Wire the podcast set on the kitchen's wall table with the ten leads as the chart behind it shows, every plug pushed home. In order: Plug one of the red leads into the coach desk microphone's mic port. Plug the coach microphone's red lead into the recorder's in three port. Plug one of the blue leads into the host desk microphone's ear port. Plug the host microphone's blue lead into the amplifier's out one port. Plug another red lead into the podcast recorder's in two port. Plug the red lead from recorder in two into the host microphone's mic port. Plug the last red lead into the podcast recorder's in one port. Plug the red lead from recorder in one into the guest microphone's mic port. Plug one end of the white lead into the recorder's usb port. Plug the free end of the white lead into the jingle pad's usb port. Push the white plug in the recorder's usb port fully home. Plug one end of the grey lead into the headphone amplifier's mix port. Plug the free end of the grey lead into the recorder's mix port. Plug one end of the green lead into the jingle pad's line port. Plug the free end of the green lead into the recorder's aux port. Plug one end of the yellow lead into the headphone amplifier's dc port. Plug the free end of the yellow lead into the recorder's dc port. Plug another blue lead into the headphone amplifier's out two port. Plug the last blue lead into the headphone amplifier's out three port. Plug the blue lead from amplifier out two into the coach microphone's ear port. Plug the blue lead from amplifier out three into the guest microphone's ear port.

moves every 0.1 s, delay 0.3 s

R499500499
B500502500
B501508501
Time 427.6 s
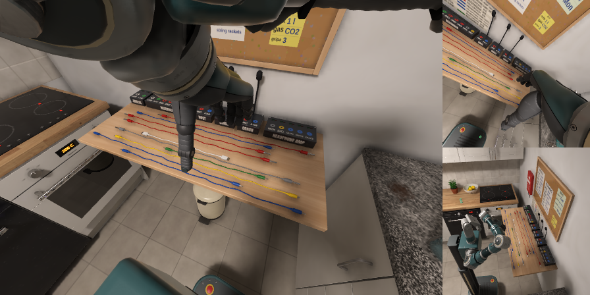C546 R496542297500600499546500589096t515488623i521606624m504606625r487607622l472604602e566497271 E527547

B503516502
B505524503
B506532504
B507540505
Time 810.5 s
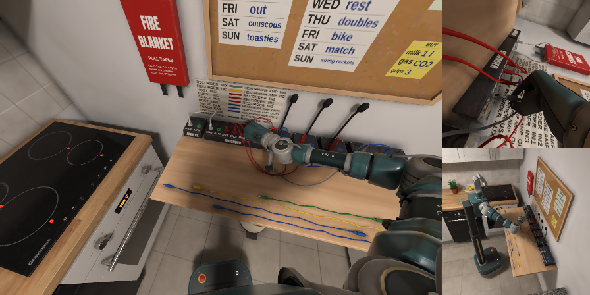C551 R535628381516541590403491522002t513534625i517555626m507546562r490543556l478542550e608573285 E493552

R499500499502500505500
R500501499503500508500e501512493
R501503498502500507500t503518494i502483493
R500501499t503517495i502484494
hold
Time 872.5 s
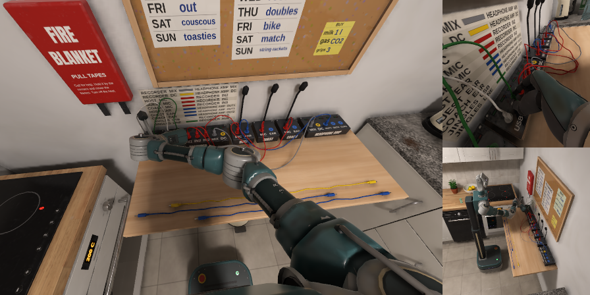C551 R453630374483569571597499525000t516537624i517558626m507545562r490544555l478542550e514592308 E493552

Rt502520492i502479491
R500501499t503525490i503474489
R500503499t502523491i502476490
R500506499t503524490i503475489
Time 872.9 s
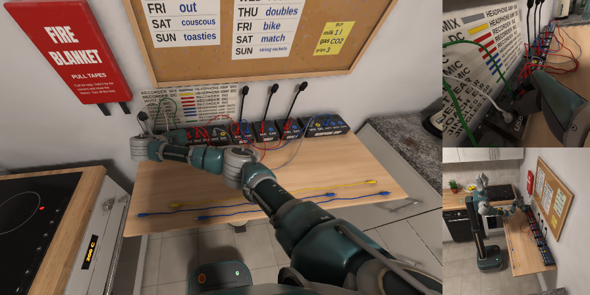C551 R453630374483569571597499525000t517537624i518558626m507545562r490544555l478542551e514592308 E493552

R499509499t503526488i506471486
R498511499t503529486i506469484
R498513498
R498514498
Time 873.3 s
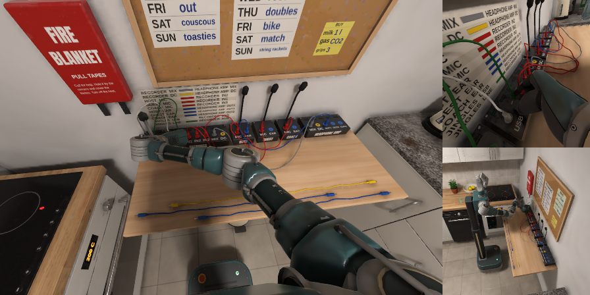C551 R453631374483568571597498525000t517538624i516558626m507545563r490544556l478542551e513593307 E493552

R498513499t501529486
R498508499
R499503499
R500499500
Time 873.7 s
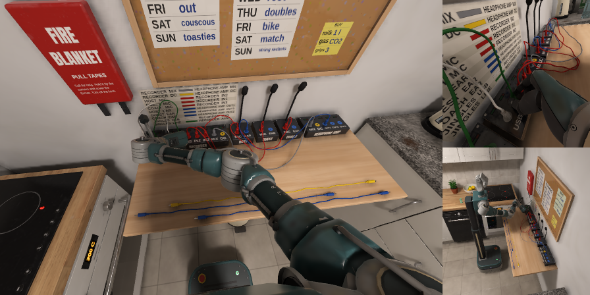C551 R453633375483568571597498525000t519538624i517558626m507545563r490544556l478542551e512594307 E493552

R500499500
hold
hold
R499500499t501515495i503483494
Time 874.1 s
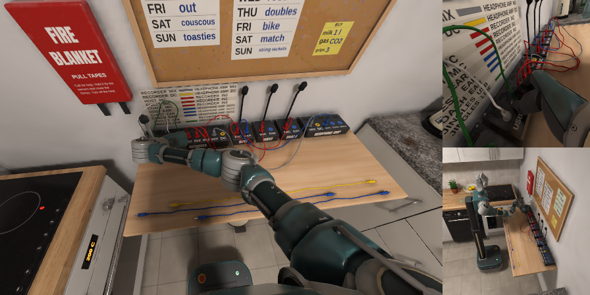C551 R453633375483568571597498525000t518538624i517558626m507545563r490544556l478542551e513594307 E493552

Rt501500500i500499500
Rt500499500i499501500
R500500499t500499500i499501500
R500500499t500498499i500501499
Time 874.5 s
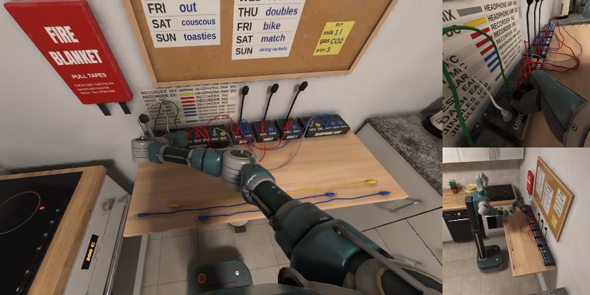C551 R453633374483569571597498525000t518537624i518558626m507545563r490544556l478542551e513594307 E493552

Rt500498499i500502499
Rt500496499i499503499
Rt500497500i499503500
Rt499499501m500500502r500499502l500499501
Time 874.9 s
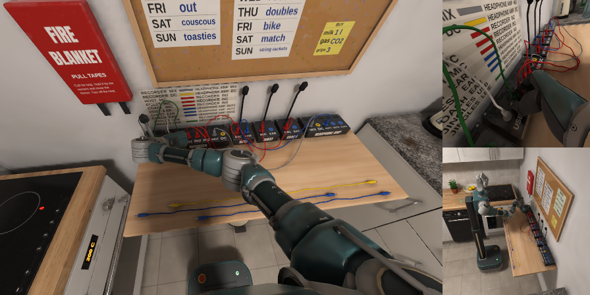C551 R453633374483569571597499525004t518534624i517560626m507545563r490544556l478542551e513594306 E493552

R500499498t498500501i499500500m500498507r500497504l501498505
R501498495m500499504r500497507l500499504
R503496491m500499507r500499504l501498506e505499503
R505492486i500499500m500501504r500500502l500499504
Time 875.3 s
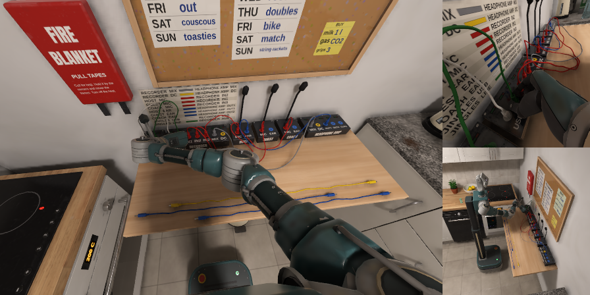C551 R453633374483569571597499525008t517532624i516563626m507545564r490543557l478541551e513594307 E493552

R507486481500499500500r500500502
R510483477500496499500m499500502l500500502
R516482476500492498500r500500502
R521483478499488497500m500500502r500500502e540497511
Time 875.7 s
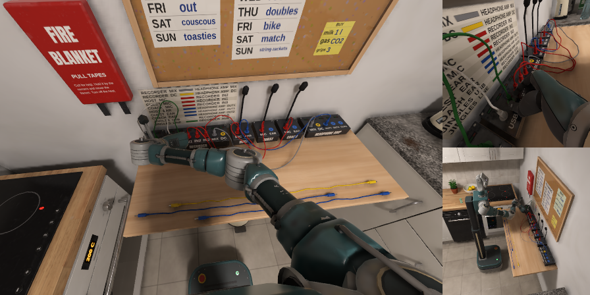C551 R455630369482569571597499526007t516532624i515563626m507544571r490541562l478539558e517594308 E493552

R526485481498484496500m500500502r500500502
R528485482498481495500
R529486482498480495500
R529486482498481495500
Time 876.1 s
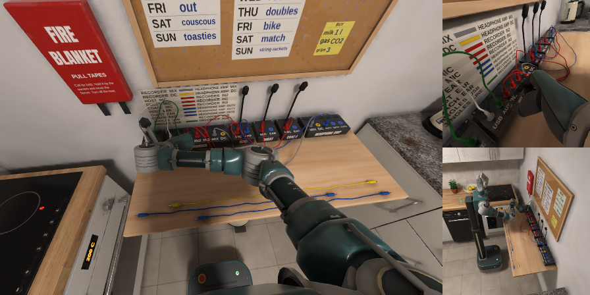C551 R462623360474570566591496541006t516532624i515562626m506544573r490541565l478539559e533593312 E493552

R531488483498482494500e553484502
R535490485498483493500e555481499
R542492488498485493500e559480493
R549496490498487492500e562479487
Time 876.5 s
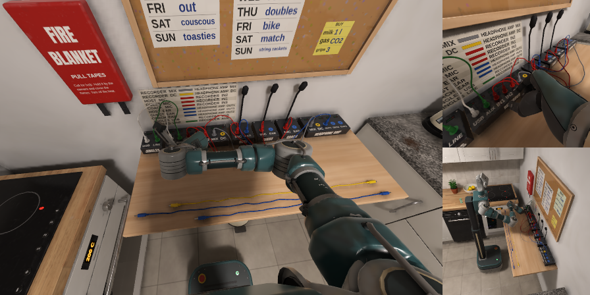C551 R474618352463575555576491564006t516532624i515562626m506544574r490541565l478539559e554589313 E493552

R554498491498489492500e564478480
R555499492498490492500e564479473
R555499492498490491500e563476467
R556499492498489491500e561472460
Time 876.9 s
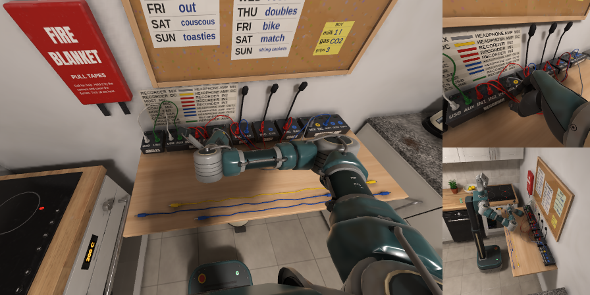C551 R491617348461580546563486577006t516532624i515562626m506544574r490541565l478539559e572583311 E493552

R556499492498489491500e558471453
R556499492498490491500e553471448
R556499492498490491500
R556499492498490491500
